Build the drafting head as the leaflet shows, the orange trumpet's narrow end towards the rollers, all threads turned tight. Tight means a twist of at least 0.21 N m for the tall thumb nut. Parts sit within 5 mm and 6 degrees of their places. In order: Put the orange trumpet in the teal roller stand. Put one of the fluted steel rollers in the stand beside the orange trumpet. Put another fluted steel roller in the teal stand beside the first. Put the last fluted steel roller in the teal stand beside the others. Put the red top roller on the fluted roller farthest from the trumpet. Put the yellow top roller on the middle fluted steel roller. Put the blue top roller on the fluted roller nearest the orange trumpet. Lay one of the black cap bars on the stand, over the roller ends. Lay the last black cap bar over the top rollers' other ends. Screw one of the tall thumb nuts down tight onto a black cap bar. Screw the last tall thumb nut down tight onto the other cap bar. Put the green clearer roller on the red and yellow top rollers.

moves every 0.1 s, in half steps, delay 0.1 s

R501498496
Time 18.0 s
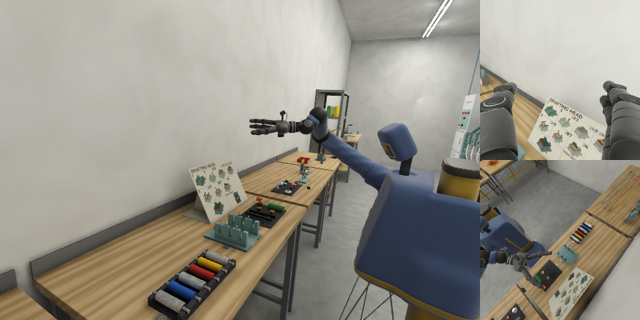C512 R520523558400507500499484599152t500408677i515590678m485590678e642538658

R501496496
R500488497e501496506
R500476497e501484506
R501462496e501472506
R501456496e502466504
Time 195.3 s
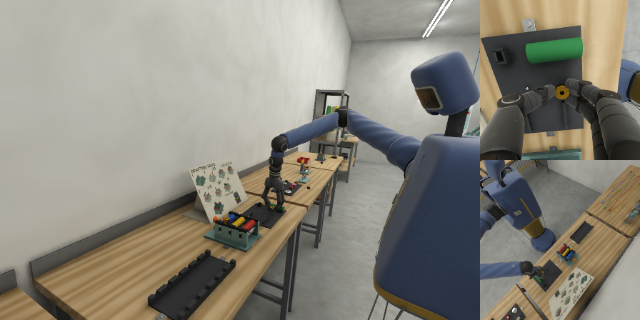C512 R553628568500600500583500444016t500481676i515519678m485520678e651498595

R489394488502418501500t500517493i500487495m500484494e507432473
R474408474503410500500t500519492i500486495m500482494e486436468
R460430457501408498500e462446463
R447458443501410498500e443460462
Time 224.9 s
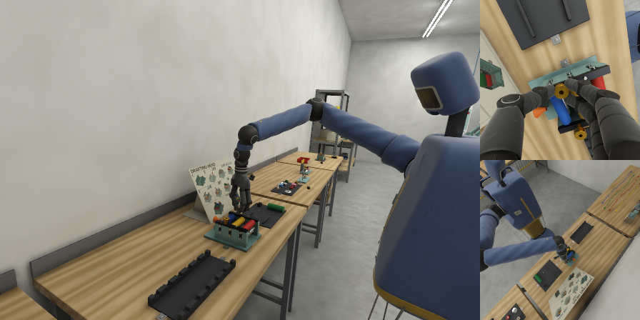C512 R506616521500600499551499414015t500480676i515517678m485518678e599497568

R502498497502602501500e501534516
R502498497500602500500
R502498497500602500500e498530510
R503498495500600500500
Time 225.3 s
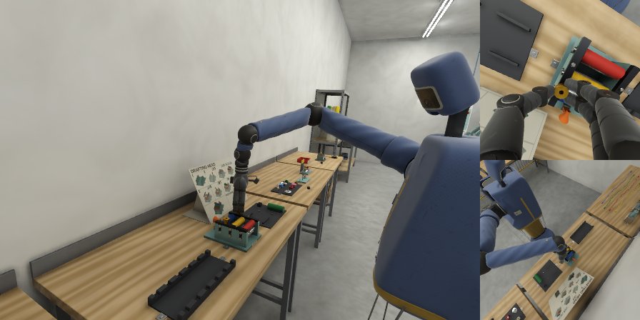C512 R506616521500600500480500402015t500480676i515517678m485518678e599503571

R503498495500602500500
R502498494500602500500e497530508
R502498494500602500500
R502498494501600498500e495524504
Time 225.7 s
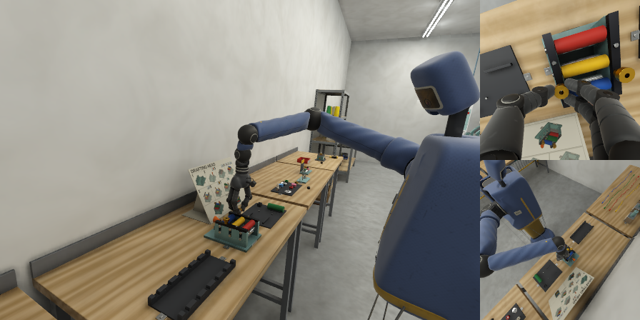C512 R507616521500600499420499440015t500480676i515517678m485518678e599509574

R502498494500598500500e495494494
R502498494500592500500e497486493
R502498494500582500500
R501498496500552500500
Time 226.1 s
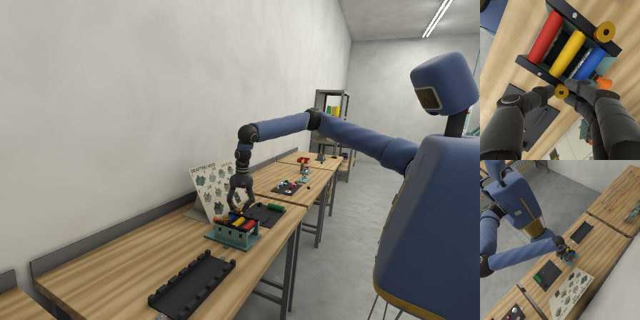C512 R507617520500600500401500513015t500480676i515517678m485518678e599510574

hold
hold
hold
hold
Rt500516493i500486495m500487495e496494495
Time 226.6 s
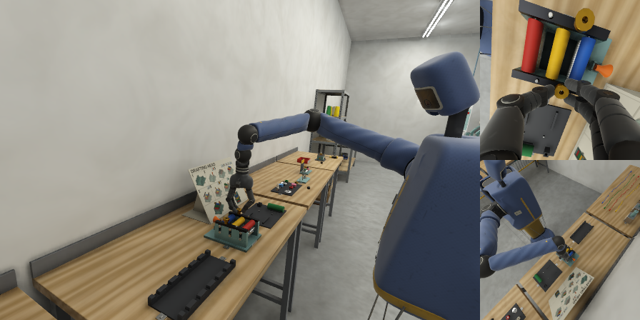C512 R507617520500600500404500528015t500480676i515517678m485518678e599510574

R500498497500496500500t500505498i500496499m500496499e495480489
R500498497500482500500t500499500i500501500m500501500e496472488
R500498497500464500500t500498500i500502500m500502500e496488492
R500500497500438500500t500497500i500503500m500503500
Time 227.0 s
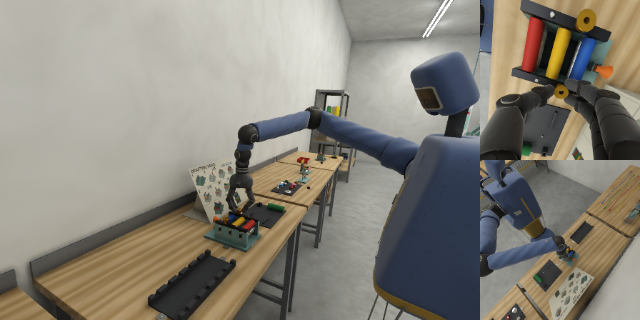C512 R507616520500600500402500520018t500478676i515519678m485519678e599506572

R500500497500416500500t500496500i500505500m500505500
R501496498500402500500t500493500i500508500m500507500
R500496500500398500500t500496500i500506500e498474489
R500496500500396500500m500503500
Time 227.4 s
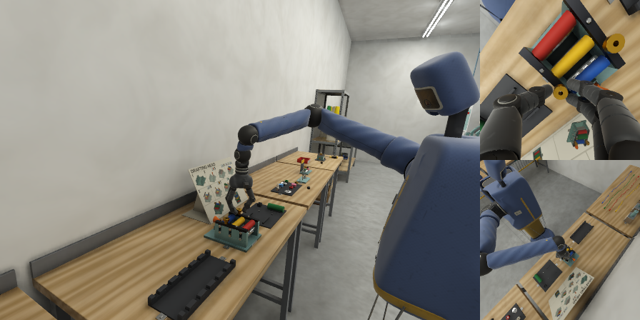C512 R506617520500600499405500469027t500474676i515523678m485524678e599504571

R500496497500396500500
R500498497500396500500e497472483
R498498499500396500500
R498496499500396500500
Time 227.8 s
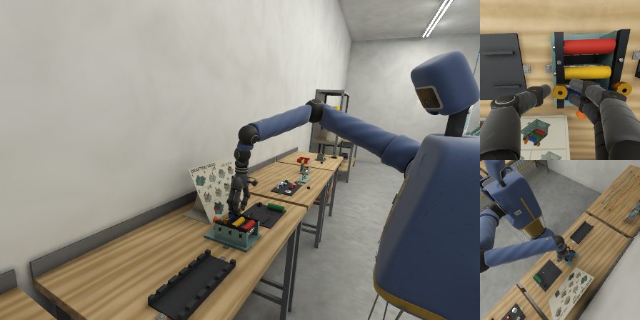C512 R506617520500600500460500408033t500472676i515527678m485527678e599495567

R498496499500396500500e497470480
R500498497500396500500
R498496496500396500500e496466478
R498496496499396502500
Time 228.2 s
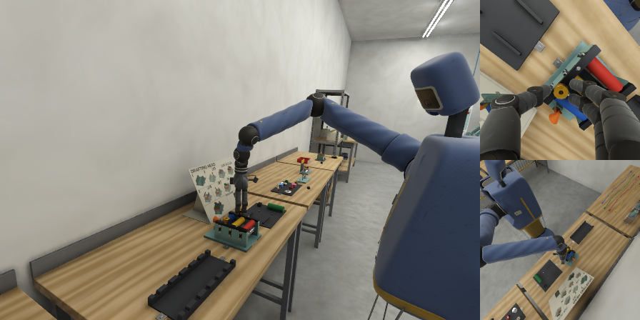C512 R506617521501600500524500403033t500472676i515527678m485527678e598490564

R498496496499396502500e496468475
R501498496502396501500
R498496496502394501500
R501496496500394500500e494468471
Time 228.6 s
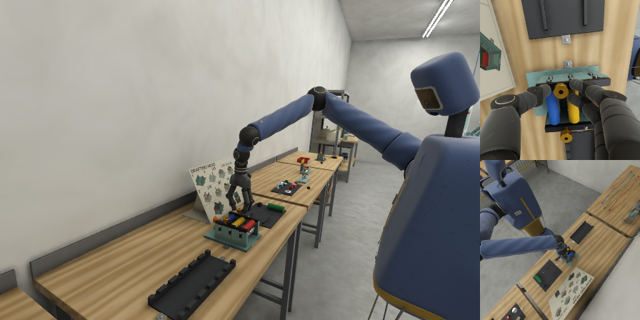C512 R506617520500600500584500446033t500472676i515527678m485527678e598482558

R501498496500392500500
R501496496500392500500
R501496496500392500500e493466465
R501496496500392500500
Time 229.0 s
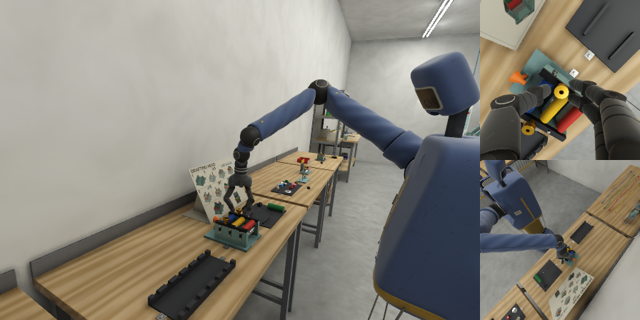C512 R505617520500600500598500520033t500472676i515527678m485527678e597475552

R501498496499390502500
R503498495500390500500e493470461
R502496497500392500500
R502496497500392500500e491468454
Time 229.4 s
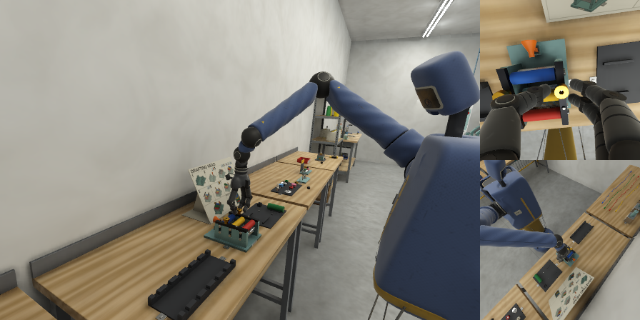C512 R506617520500600500555500584033t500472676i515527678m485527678e596467544

R502498497500390500500
R502496497500392500500
R501496498500396500500
R501496498500430500500
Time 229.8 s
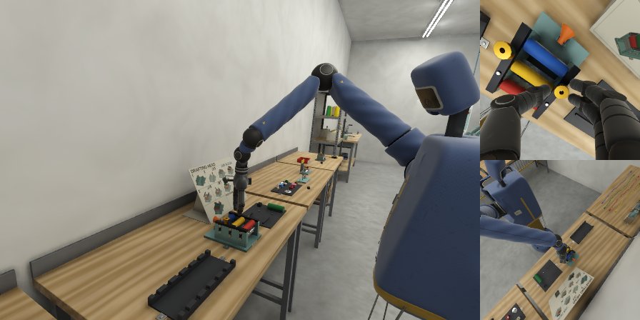C512 R506617519500600500481500598033t500472676i515527678m485527678e595460534

R501498498500470500500
hold
hold
R501498496500502500500t500503500i500496500m500496500
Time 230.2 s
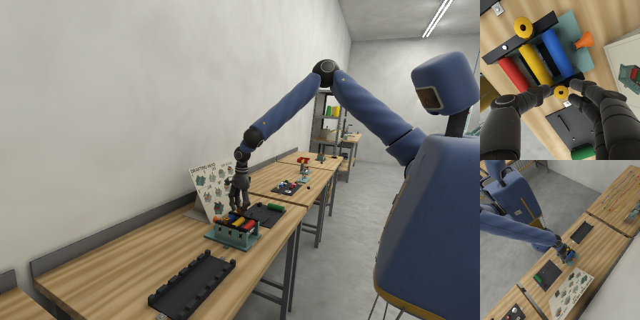C512 R506617520500600500451500587033t500472676i515527678m485527678e594458530

R502498494500504500500t500511500i500487500m500488500e500512517
R502498494500506500500t500512500m500487500e503518527
R501498496500512500500t500508500i500497499m500497499e503524534
R501498496500528500500t500503498i500497497m500495497e505538552
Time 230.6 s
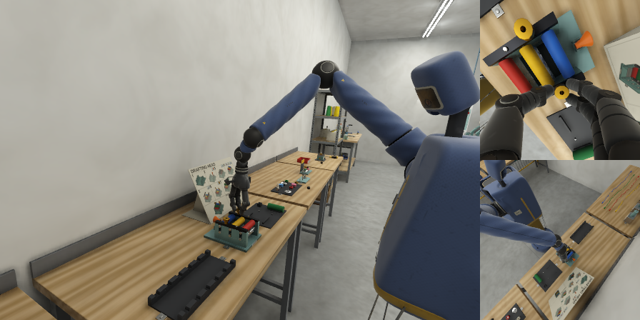C512 R506617519500600500453500588018t500479677i515519679m485521679e595459532

R501500496500550500500t500512493i500490494m500488494e508560579
R500500497500576500500t500520489i500481492m500480491e511588603
R500498497500596500500e507586588
R500496497500604500500t500521491i500482494m500480493
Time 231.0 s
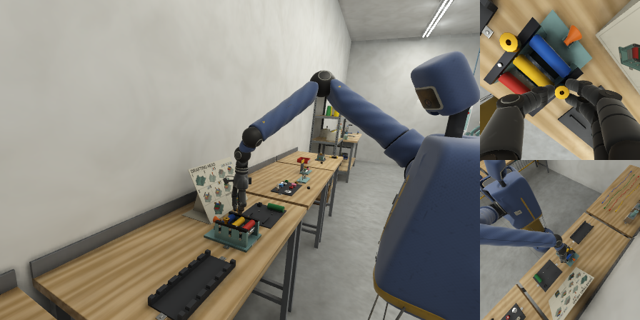C512 R506617519500600500485500599016t500481675i515519677m485520678e597470547

R498496496501606498500
R498496496501606498500
R500498497500608500500
R500498497500608500500e499542529
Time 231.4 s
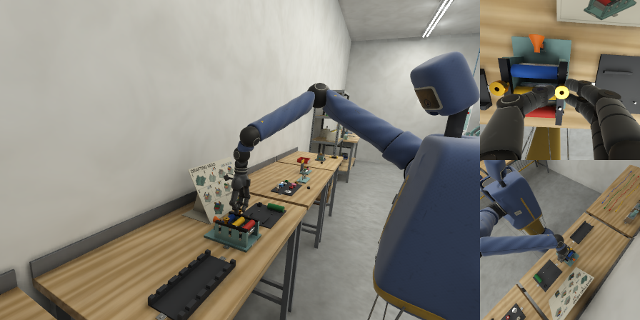C512 R505617520500600500556500583015t500481675i515518677m485519678e598481557

R501498498500606500500
R500498497500604500500
R500498497500606500500e497542522
R501498498500602500500
